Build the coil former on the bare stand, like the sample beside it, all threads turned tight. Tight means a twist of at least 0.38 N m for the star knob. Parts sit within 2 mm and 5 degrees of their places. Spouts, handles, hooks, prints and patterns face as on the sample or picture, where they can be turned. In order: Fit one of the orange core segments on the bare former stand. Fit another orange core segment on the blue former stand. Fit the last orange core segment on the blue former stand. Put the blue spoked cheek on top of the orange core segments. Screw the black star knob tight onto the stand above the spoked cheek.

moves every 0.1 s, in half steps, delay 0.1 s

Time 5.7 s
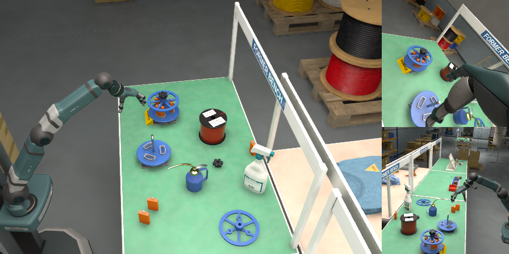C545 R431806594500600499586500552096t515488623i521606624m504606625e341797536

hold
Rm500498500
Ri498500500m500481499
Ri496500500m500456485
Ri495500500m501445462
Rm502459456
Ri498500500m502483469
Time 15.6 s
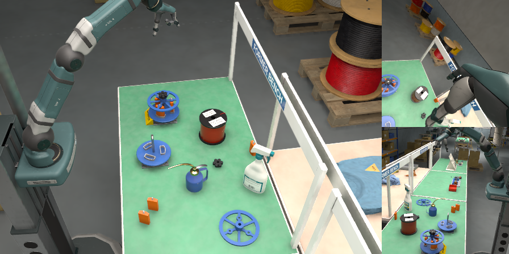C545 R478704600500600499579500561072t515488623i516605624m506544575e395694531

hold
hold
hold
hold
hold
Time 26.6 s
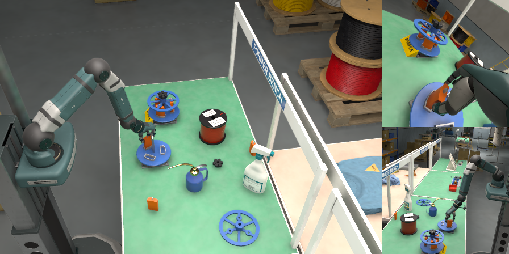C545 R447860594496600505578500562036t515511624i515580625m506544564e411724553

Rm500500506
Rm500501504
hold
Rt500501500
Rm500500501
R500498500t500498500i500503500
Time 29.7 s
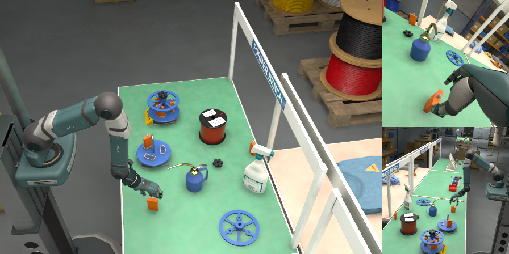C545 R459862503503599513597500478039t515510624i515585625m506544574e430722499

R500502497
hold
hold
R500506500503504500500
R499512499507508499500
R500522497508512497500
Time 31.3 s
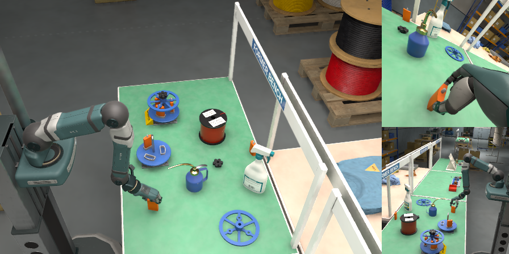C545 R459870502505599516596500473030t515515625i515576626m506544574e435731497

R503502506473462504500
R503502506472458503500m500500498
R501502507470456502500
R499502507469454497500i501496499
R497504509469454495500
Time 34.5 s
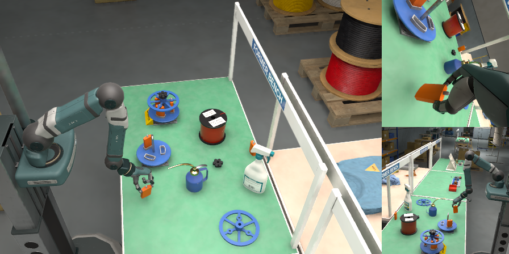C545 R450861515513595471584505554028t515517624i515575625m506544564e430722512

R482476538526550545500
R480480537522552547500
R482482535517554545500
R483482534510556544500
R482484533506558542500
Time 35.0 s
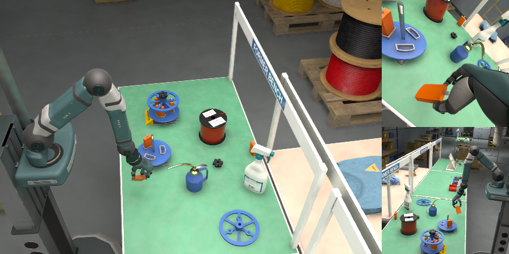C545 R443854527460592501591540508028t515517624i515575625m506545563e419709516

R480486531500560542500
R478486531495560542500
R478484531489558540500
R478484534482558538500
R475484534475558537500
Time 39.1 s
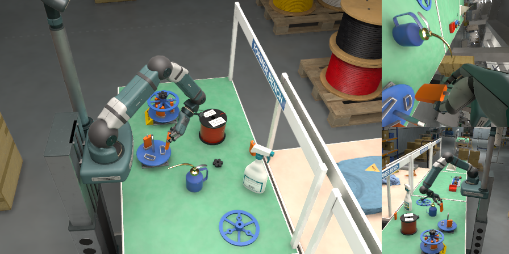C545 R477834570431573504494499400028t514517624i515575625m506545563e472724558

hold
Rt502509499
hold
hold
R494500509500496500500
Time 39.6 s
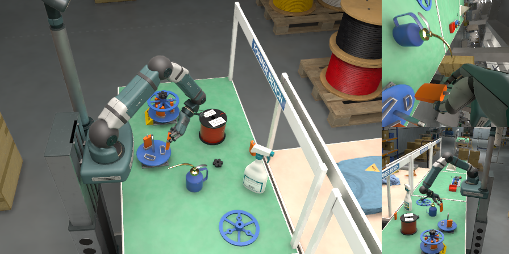C545 R477834570431572504494499400028t515517624i515575625m506545563e472724558

R487504521500492500500
R476526538500486500500
R469552551501482501500
R468568555501480501500
R472570551501482501500
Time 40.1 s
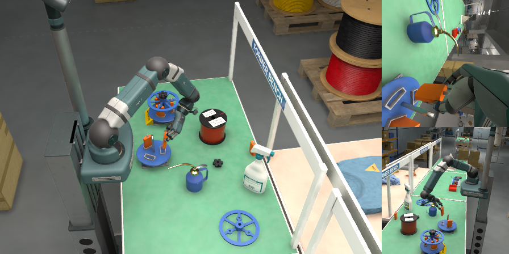C545 R472842579431572496506499400028t515517624i515575625m506545563e469730566

R480560534503488500500
R489548517501494499500
R496530507t499509499
R501516501
R503508500
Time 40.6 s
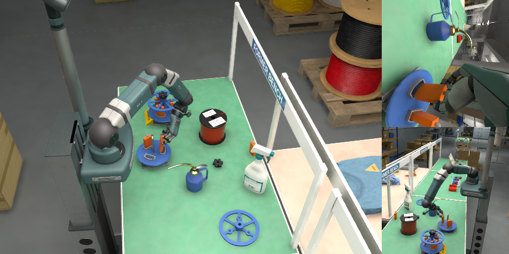C545 R467855586431572490514500401028t515517624i515575625m506545563e465744574

hold
hold
hold
R499500493
R501500487501502499500
R501500490504502496500
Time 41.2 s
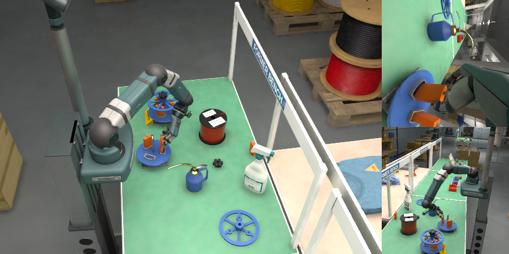C545 R468856586431572491514500401028t514517624i515575625m506545563e466745574

R500500494507502493500
R499500499507502493500
R499502499507502493500
R499504499507502493500
R499510499
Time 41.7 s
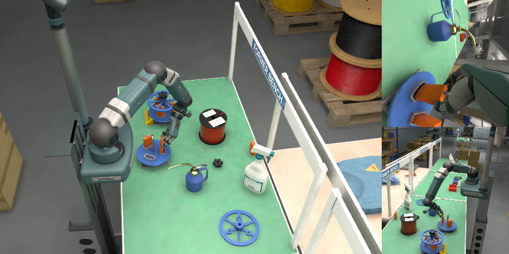C545 R468856585436577497512505401028t514517624i515575625m506545563e465739572

R497516500503500497500t502509499
R494518503
R492514506500498500500
R492512506500496500500t502507499i501494499
R493510504t500502500i500498500
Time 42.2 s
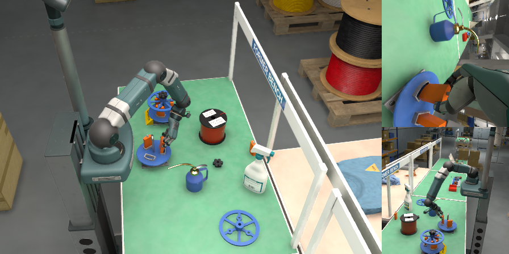C545 R467859585437578497513507401028t513516624i515575625m506545563e465740573

Rt499499500i500501500
Rt500497500i500503500
Rt500495500i500505500
Rt501495500i500506500m500499505
Rt501498500i500504500m500498507
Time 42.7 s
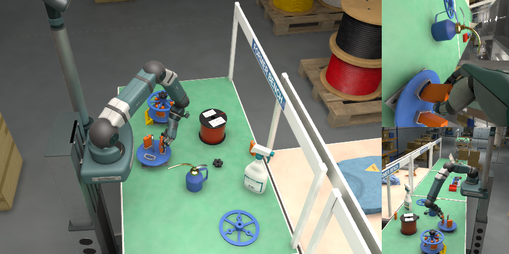C545 R466860586437578497514507401033t513513624i515578625m506545563e464741574

Rt502500500m500499507
Rm500500506
hold
Rm500500503
hold
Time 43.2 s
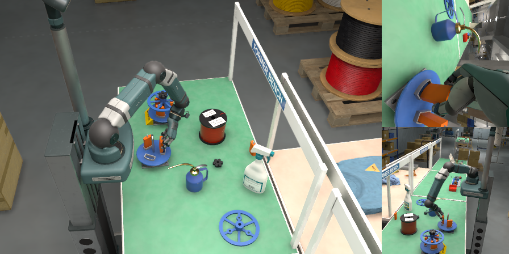C545 R466860586437578497514507401036t515511624i515582625m506543573e464741574

hold
Rt500505500i500495500
hold
Rt500505500i500495500
Rt500504500i500495500
Rt500504500i500495500
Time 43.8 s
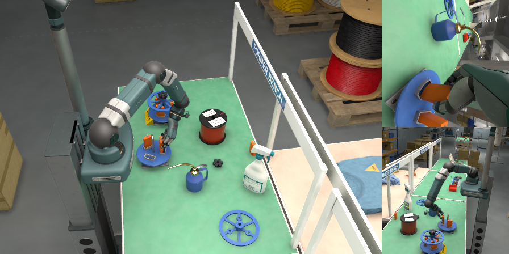C545 R466860586437578497514507401029t515516624i515576625m506543574e464741574

Rt500501500i501498500
R496500499500498500500m500500498
R492500500t500502500
R493500499t500504500i500497500m500500497
R496500499
hold
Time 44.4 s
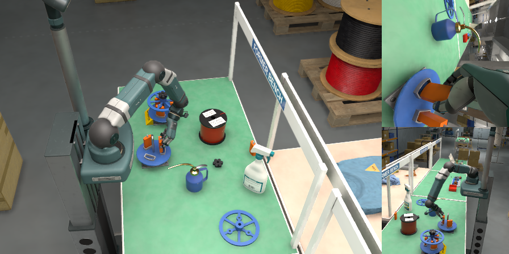C545 R465860586438578496515507401029t515516625i515576626m506543572e463741574

hold
R504494499t501504499i500495499
R510490499500502500500t501508499i501491499m500501498
R513492498500504500500t501509499m500500497
R510496499t501510499i501491499m500500497
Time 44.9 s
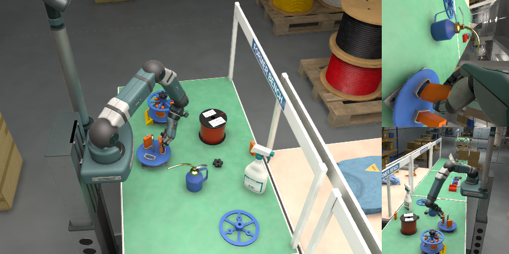C545 R466859586437578497514507401028t515516624i515576625m506543570e464740574

R506500500m500500497
R501500501m500500497
hold
Rm500500497
hold
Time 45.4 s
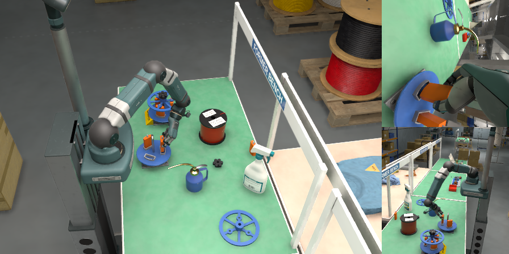C545 R467859586437578497513507401027t516517624i515575626m506544564e465740573

hold
R500506497m500501499
R500512497
R500516500
R500518500
R500516500
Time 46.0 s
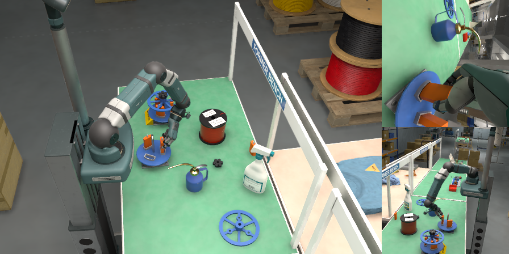C545 R467861586437578497513507401028t516517624i515575626m506544563e465743574

R499514499t500507499i500493499
Rt500502500i500498500
Rt500499500i500501500
R501502499t501497500i501504500
Rt501495500i501505500
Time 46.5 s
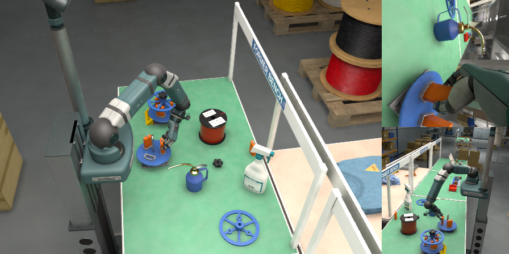C545 R467864586437578497513507401030t515515625i514576626m506545563e465745574

Rt501495500i501506500m500499505
Rt500498500i500503500m500498507
Rm500498507
Rm500500506
Rm500501505
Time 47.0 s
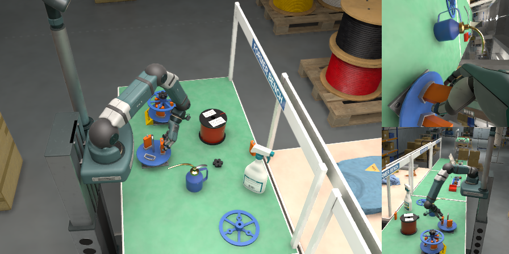C545 R467864586437578497513507401036t515511624i515582626m506542569e465745574

hold
hold
R503486500
R511474500503502500500
R538466498513502501500
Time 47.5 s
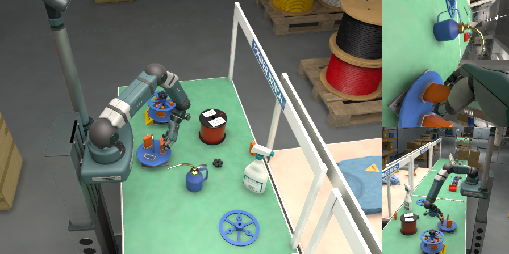C545 R467863586437578498513507401036t515511624i515582626m506543574e465744574

R569464498524502501500t500506500i500494500
R593472499537498500500t500512500i500488500
R606486501547490495500t500503500i500496500
R606496501549482490500t500505499i500496499m500500499
R602502502549476484500t500503500i500497500m500500501
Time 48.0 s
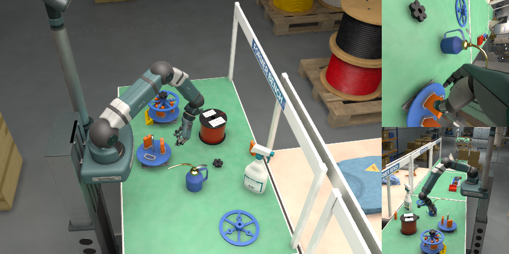C545 R490855586438576520517538409025t515518625i515574626m506543574e476733560

R598504503548470480500i500496500m500500501
R593502505545464474500t500503500
R589502506541462470500t500503499i500496499m500500499
R586502506537458466500t499500500i500499500m500500499
R583500506532456462500t500503499i500496499
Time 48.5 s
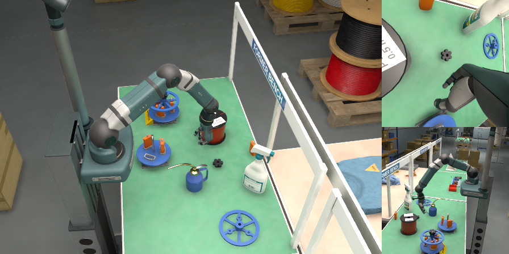C545 R517856587445577533552562442018t516523624i515569625m506543574e482729550

R583500506527456459500t500507499i500493499m500500497
R583500506521454456500t500500501i500501500m500500501
R583500506518454453500t500498501
R583500506512456450500
R583502506507458450500
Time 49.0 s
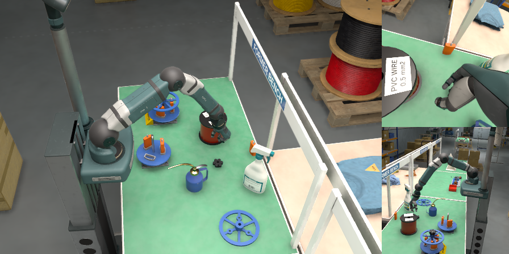C545 R541856589464589530590541486017t515524624i516569625m506543574e486730545

R583502506504460450500
R586502506500462449500
R593502508495466448500
R596504508494470449500
R592510506493478456500
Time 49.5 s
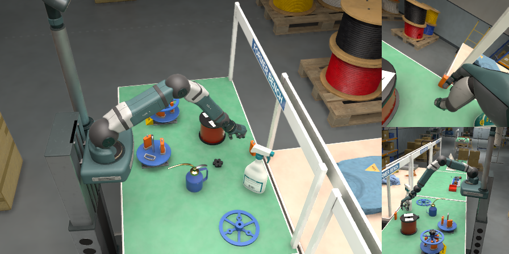C545 R567856591499597522598496521018t515524624i515570625m506543575e491741543

R583516506493484465500
R562522505496490476500
R541526504498494484500
R521522501
R508514500500500497500
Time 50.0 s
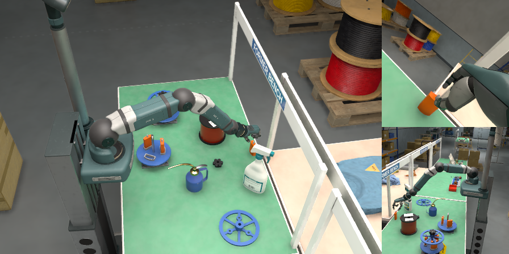C545 R585861592520596518591475532018t515524624i515570625m506543575e495754543

R503506500
hold
R499502501
hold
hold
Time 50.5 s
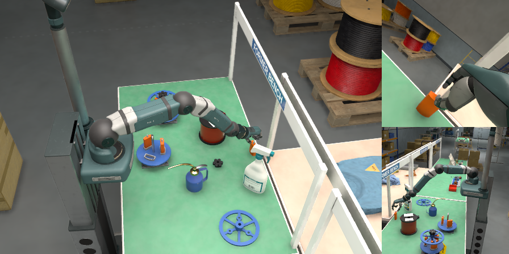C545 R586863592521596518591474532018t515524624i515570625m506543575e495757543

hold
R499504499504504501500
R499510499509506503500
R500520497510508504500
R500526497511508503500t500506500i500496500
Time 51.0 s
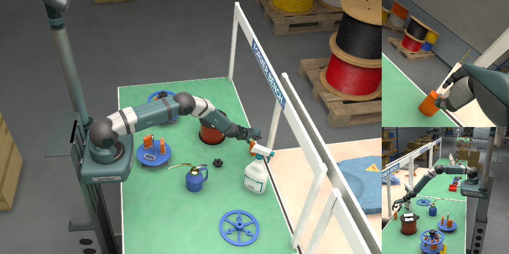C545 R586865592520595522593474527018t515524624i515570625m506543575e495759542

R499526499507506501500
R500518500t500506500
R500510500t500505500i500496500
Rt500504500
Rt500504500i500496500
